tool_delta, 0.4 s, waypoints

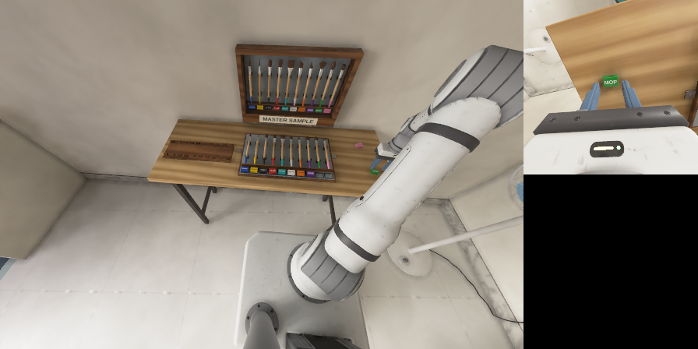R 520 625 456, -1 100 0, -97 -1 23, 41. Base. Camera 655, 0 83 56, 100 0 0

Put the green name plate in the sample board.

R501500523500500500500 B500500500
